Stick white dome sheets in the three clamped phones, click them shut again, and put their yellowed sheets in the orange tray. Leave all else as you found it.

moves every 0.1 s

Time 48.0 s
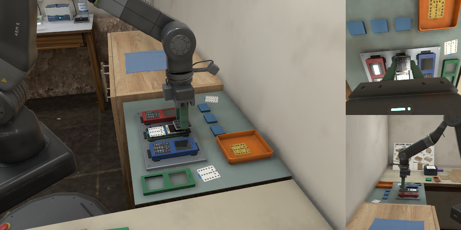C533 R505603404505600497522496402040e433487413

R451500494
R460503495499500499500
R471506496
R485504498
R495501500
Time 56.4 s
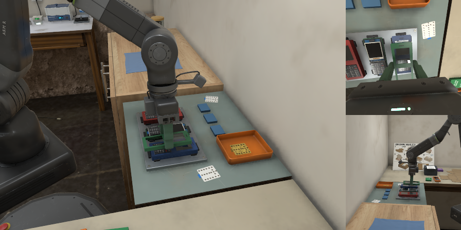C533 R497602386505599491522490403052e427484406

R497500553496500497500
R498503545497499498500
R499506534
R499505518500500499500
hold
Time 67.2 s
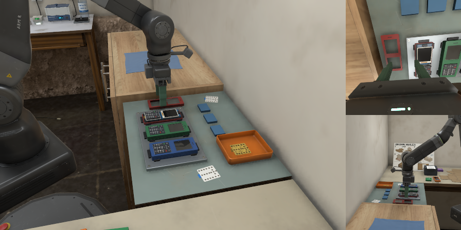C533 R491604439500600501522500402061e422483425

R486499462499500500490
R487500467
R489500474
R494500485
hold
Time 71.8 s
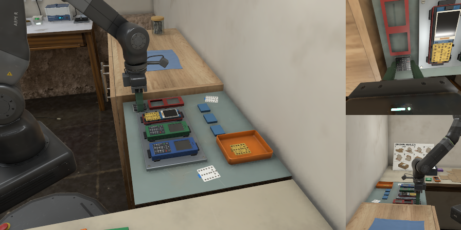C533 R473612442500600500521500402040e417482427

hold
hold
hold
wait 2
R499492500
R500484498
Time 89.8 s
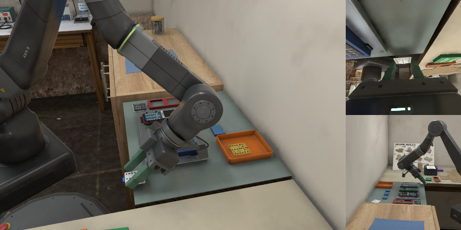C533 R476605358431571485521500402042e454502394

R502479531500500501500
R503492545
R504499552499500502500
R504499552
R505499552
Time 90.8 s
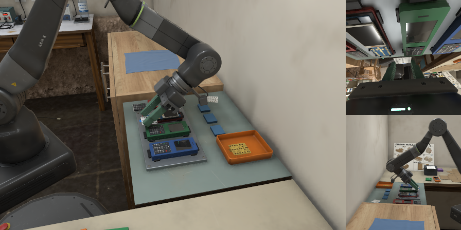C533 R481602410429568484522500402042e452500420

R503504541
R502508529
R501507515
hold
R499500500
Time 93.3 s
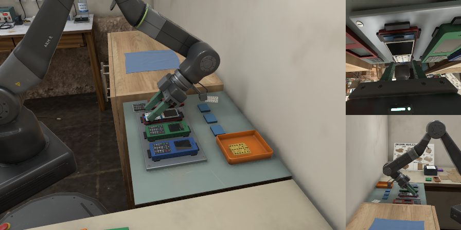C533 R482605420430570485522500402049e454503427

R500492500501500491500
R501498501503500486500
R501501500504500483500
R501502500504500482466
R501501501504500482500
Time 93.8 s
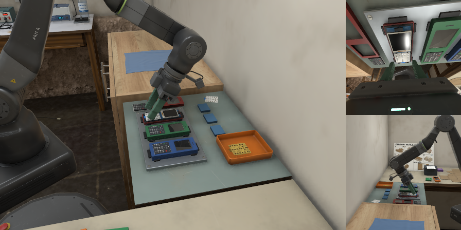C533 R483605421451587489522500402045e443494424

R501501501504500482500
R502501501504500481500
R502501501504500481500
R502500501504500482500
R502500500504500482500
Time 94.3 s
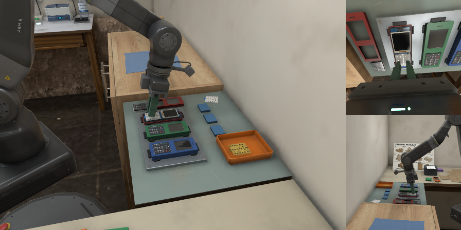C533 R484606421479598496522500402015e429485421

R502499500503500483500
R501499501503500485500
R500499501502500490500
hold
R500500500
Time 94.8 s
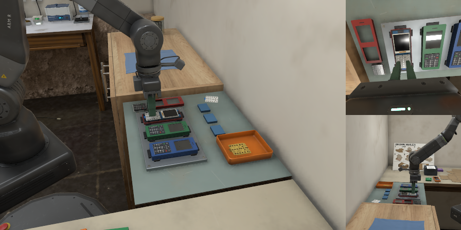C533 R485606421500600500522500402015e419481419

hold
hold
hold
R499503500
R499506500
R499507500
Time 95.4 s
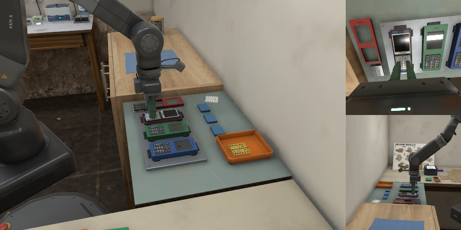C533 R485607421500600500522500402015e421482419

R499506500
hold
R499503500
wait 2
R499497500
R498491502
R490488515
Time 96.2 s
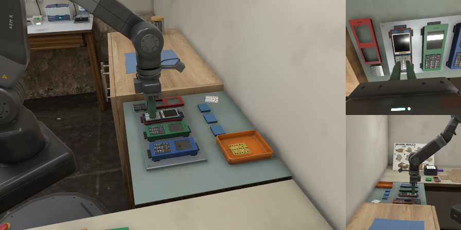C533 R485606421500600500522500402015e420482419

R482490529500500500536
R476497538
R476504539
R480510531
R487513521
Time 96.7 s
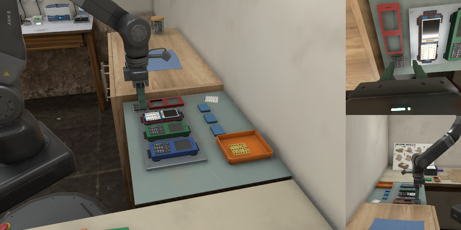C533 R474606439500600499522499402051e413480424

R493509510
hold
R499500500
hold
hold
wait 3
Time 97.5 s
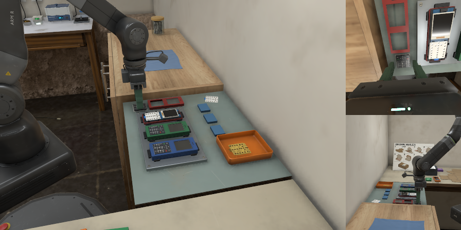C533 R473609441500600500522500402051e414480426

R500504500
R501507501
R501508501
R500507500
hold
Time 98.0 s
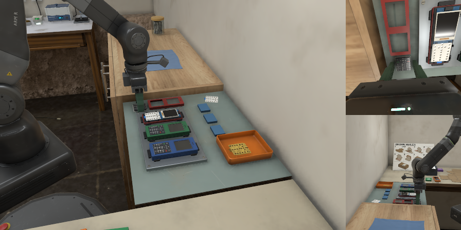C533 R473612442500600500522500402051e417482427

R499501500
hold
R499500500500500500486
hold
hold
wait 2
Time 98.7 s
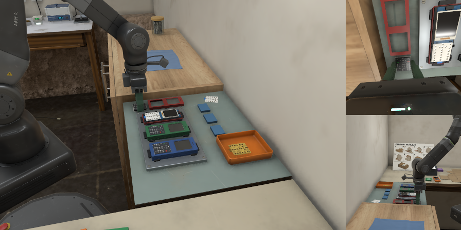C533 R473613442500600500522500402040e417482427

hold
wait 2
R499491500
R501482498
R506477489500500499500
R513478477499500498500
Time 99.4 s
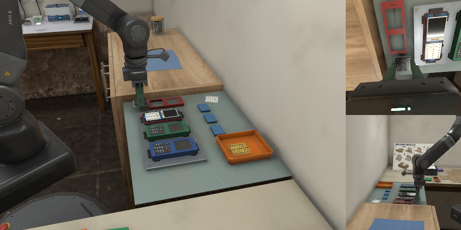C533 R475605439501600500522500402040e413480424

R520486465498500496500
R524495459497499496500
R522503464497499497500
R516507473497500498500
R508506485498500498500
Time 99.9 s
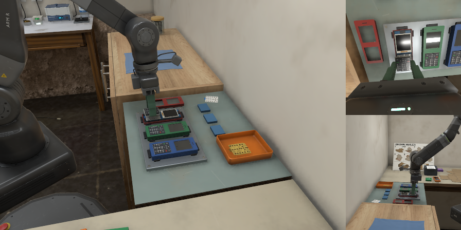C533 R485605422506600496522495403040e417480419

hold
hold
hold
R500501501
R500502500
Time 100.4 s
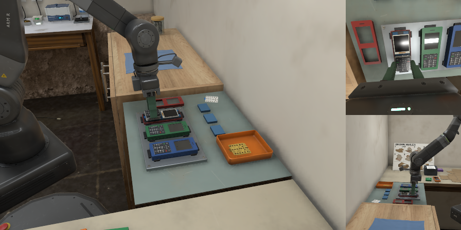C533 R486605421507600496522494403040e417481419

R499503500
R499503500
R499502501
R498501501
R497500501
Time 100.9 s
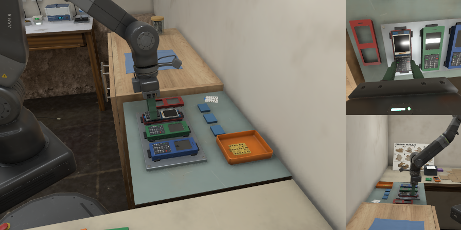C533 R485607421507600496522494403040e418481420

R497499501501500500500
R498500501503500501500
R498501501505500502500
R498500501504501501500
R498500500502502501500
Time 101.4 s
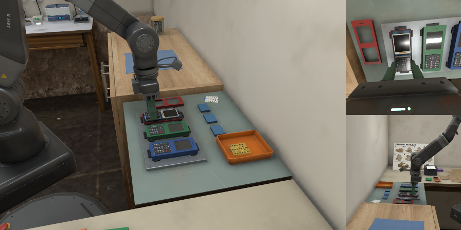C533 R485607421506600500522499402040e418481419

R498500500500502503500
R499501500500501506500
R499501500500500504500
R499501500500499501500
R499500500
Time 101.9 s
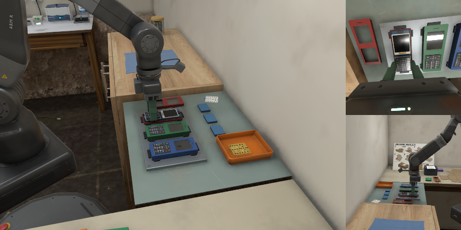C533 R485607421501600500522500402040e421482419

hold
hold
R500500500500500500510
R500500500500500500509
hold
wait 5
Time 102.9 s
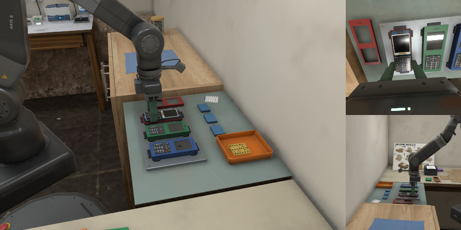C533 R485608421500600500522500402049e421482419

R499492501
R500487505
R507489521
R514496539500500500512
R517501549
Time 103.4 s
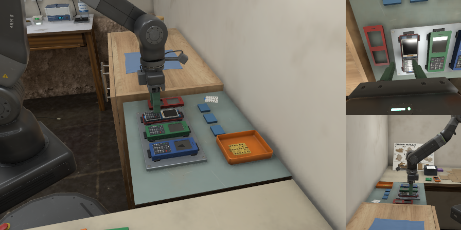C533 R488604430500600500522500402049e421482422

R516504548
R513508539
R509511527
R504508513
hold
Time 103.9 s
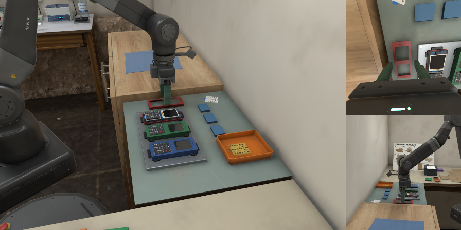C533 R495608447500600500522500402061e428487431

R499499500
hold
hold
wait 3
R499504500
R500508500500501500500
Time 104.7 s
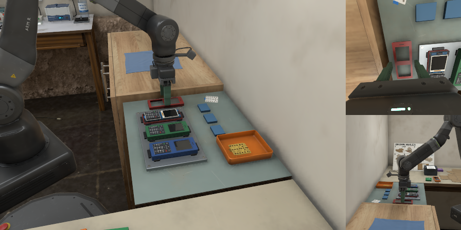C533 R495609448500600500522500402061e428487431

R500510499
R499508499
R499504500
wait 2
R499499500500500500481
hold
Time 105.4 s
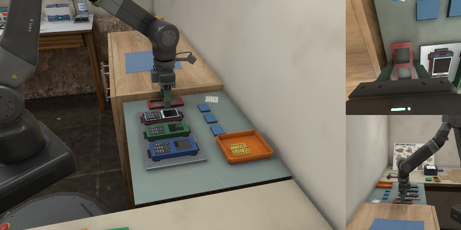C533 R495612448500600500521500402061e430488432

hold
hold
hold
hold
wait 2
R499493499
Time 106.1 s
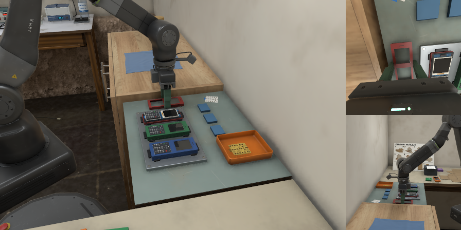C533 R495612448500600500521500402052e430488432

R499486498
R498477491499499499500
R497473481497499498500
R495480464493499497500
R494493450491499496500
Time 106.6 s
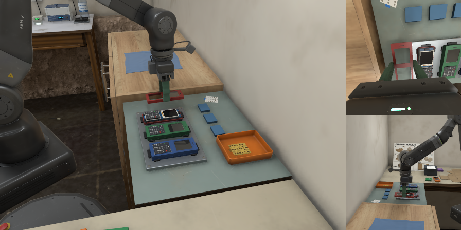C533 R494602442502600497522497402052e423484427

R494503452492500496500
R495506463494500497500
R497505480
hold
hold
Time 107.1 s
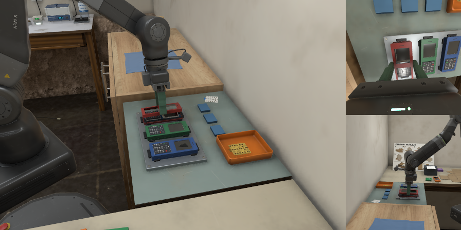C533 R492604423507599487522486403052e422483423

hold
R499502500
R499505500
R499506500
R499505500
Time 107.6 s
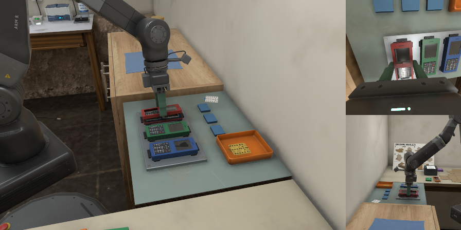C533 R492606424507599487522486404052e423483423

R500503499
hold
R501499499
R501499498
R500501498501501502500
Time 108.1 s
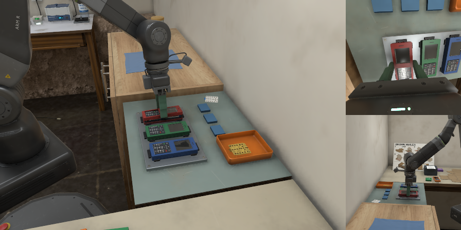C533 R493606423507599487522486403052e424483423

R500502499504501503500
R500502499506501503500
R499502499507500502500
R499502500507500501500
R499502500506500501500
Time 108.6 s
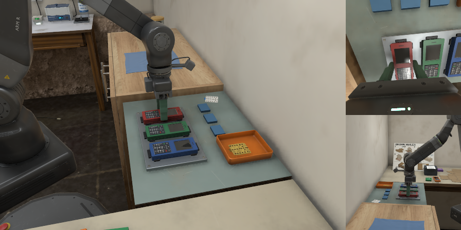C533 R493608423502600498521497402052e426484421

R499502500503500501500
hold
hold
R499504500
R499506500
R499508500500500501500
